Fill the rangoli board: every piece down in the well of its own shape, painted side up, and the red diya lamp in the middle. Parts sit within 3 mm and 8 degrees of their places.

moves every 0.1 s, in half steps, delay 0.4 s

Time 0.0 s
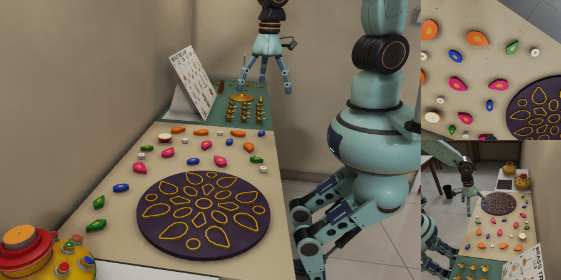C525 R540546466500600501488501401142t500418647i571541647m429541647e607431482

hold
B500501500
B500503500
B501507500
B501511500
B502514500
B502517500
B502520500
B502523500
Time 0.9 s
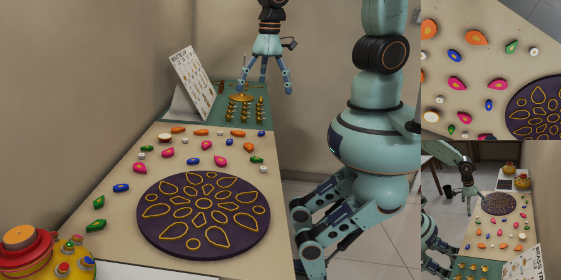C525 R540546465500600500488500401142t500418647i571541647m429541647e607431481

B503526500
B503528501
B503530501
B503532500
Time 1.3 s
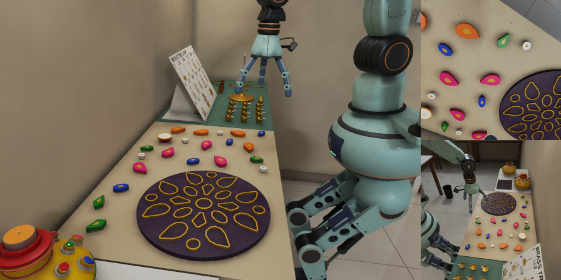C525 R538546456500600500488500401142t500418647i571541647m429541647e605431471

B504535500
B504536500
B504537500
B504537500
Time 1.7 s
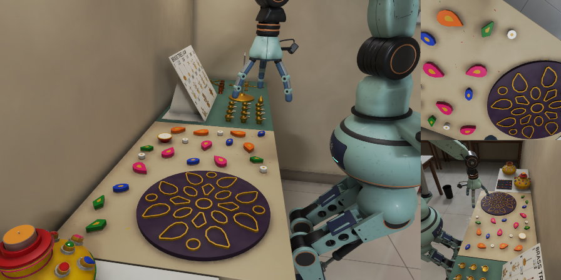C525 R535546445500600501488501401142t500418647i571541647m429541647e603431462

B504537500
B504538501
B504538501
B504538500
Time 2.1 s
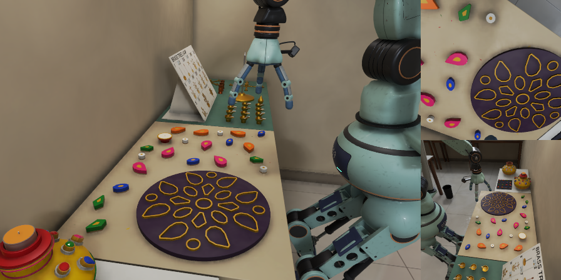C525 R532546430500600501488501401142t500418647i571541647m429541647e599431446

B504538500
B504536500
B504534500
B504532500
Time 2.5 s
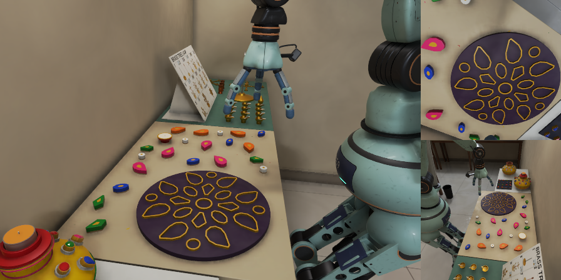C525 R527546411500600501489501401142t500418647i571541647m429541647e594431426

B503531500
B503529500
B503527501
B502524501
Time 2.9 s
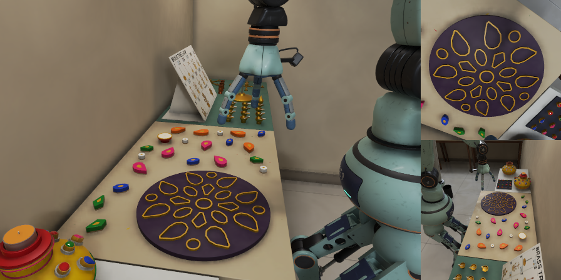C525 R524546397500600501489501401142t500418647i571541647m429541647e592431414

B502522500
B502519500
B502515500
B501512500
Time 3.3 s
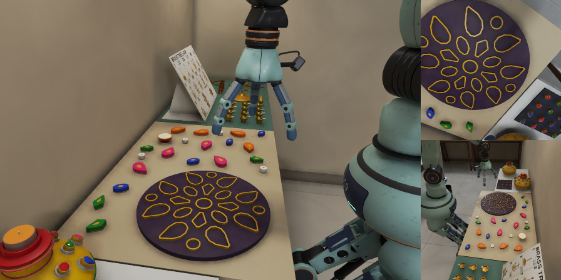C525 R521546383500600501489501401142t500418647i571541647m429541647e588431399

B501509500
B501505500
hold
hold
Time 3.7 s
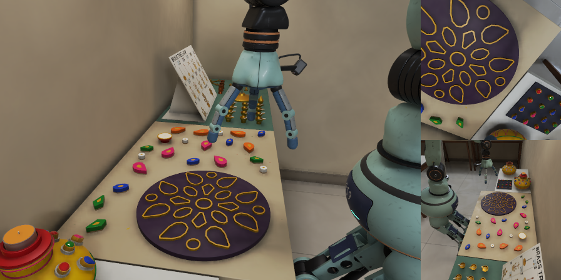C525 R519546375500600501489501401142t500418647i571541647m429541647e587431392

hold
hold
hold
hold
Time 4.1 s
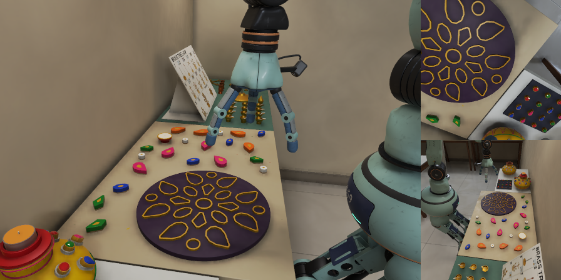C525 R519546374500600501489501401142t500418647i571541647m429541647e586431391

R500500502t500501500i499500500m501500500
R495502510t500512500i490494500m510494500
R489506521
R479512541t500511499i491495499m509495499
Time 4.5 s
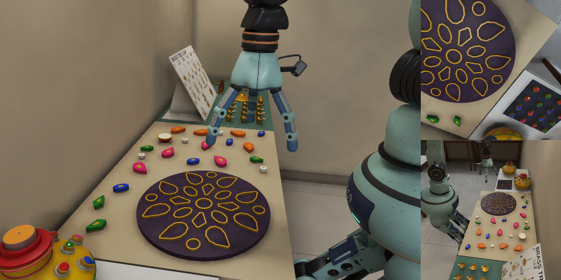C525 R519546374500600501489501401142t500418647i571541647m429541647e586431391

R470518558t500507499i491495499m509495499
R458524581t500506500i490495500m510495500
R449528597500500500500t500505500i490494500m510494500
R445530606t500506500i489494500m511494500
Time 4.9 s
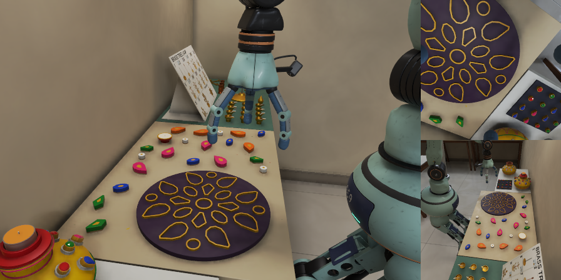C525 R516547379500600500489500401124t500430647i561535647m439535647e584432391

R445532608t500507500i490494500m510494500
R445532608t500508500i496497500m504497500
R442534610t500508500i496498500m504498500
R442536610502502502500t500508500
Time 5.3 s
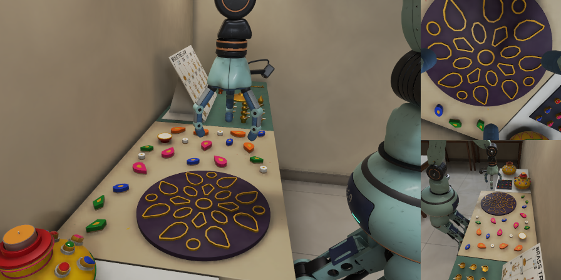C525 R507552396501600500489500401104t500437647i551529647m449529647e576434393

R442536610t500500501i494497500m506497500
R445536608t500512499i480488496m520488496
R443538608t500505500i495497500m505497500
R443538608t500517497i486492497m514492497
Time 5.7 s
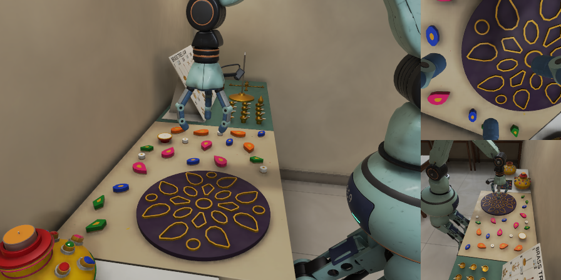C525 R495560420501600499488499401087t500446646i544525647m456525647e562442401

R443540606t500497500i511506501m489506501
R443544608i510506501m490506501
R445546606
R447548601
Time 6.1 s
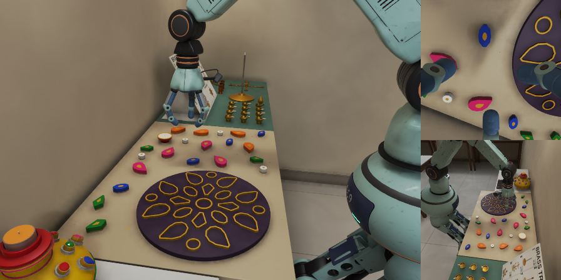C525 R482569447501600499488500401062t500456646i532518645m468518645e547458416

R449552595
R459552575
R470546554
R482536531
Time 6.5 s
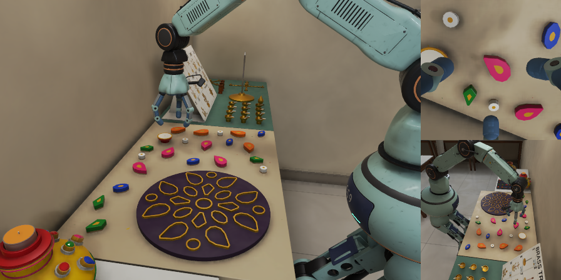C525 R470579470501600499488500401079t500452646i541524646m459524646e536479430

R491526515
R496514504
hold
hold
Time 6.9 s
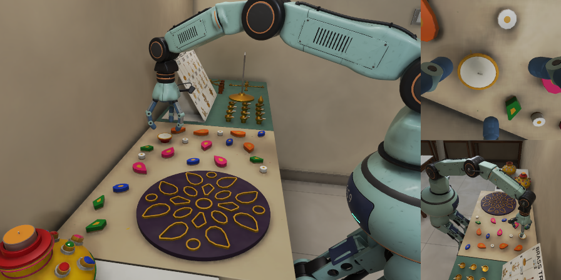C525 R463588483501600500488500401080t500452646i541524646m459524646e533496437

R500500500
R498504502t500505500i496497500m504497500
R492520503
R486536505t500505500i496497500m504497500
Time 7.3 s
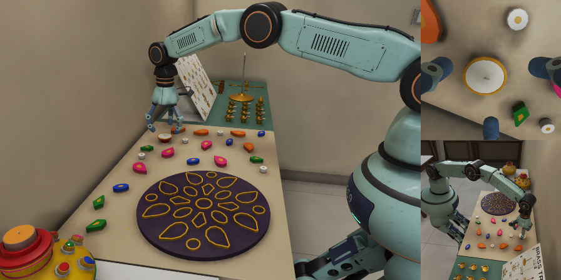C525 R463590484500600500488500401080t500452646i541524646m459524646e532501438

R488536505t500501500i499499500m501499500
R496526502t500508499i490495498m510495498
R500516500t500502500i498499500m502499500
R500512500t500508499i490495498m510495498
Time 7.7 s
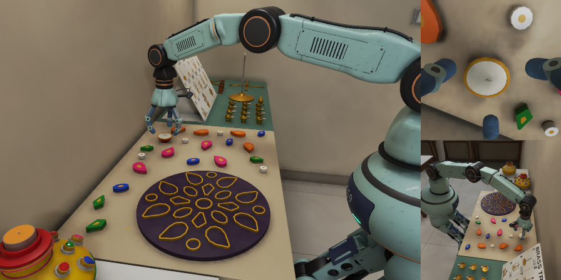C525 R461594484500600500488500401072t500456646i538522646m462522646e531508439

Rt500498501i503501501m497501501
hold
hold
hold
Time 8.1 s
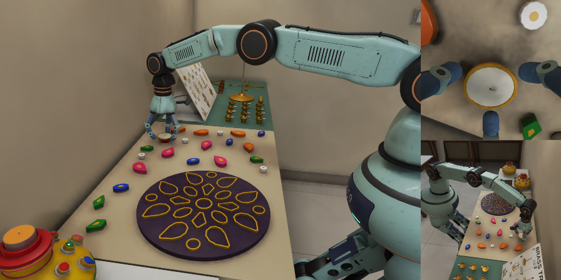C525 R460599484500600500488500401061t500461646i533519646m467519646e531512439

Rt500506500i496498500m504498500
R500502500t500506500
Rt500506500
R500502500t500506500i496498500m504498500
Rt500506500i496498500m504498500
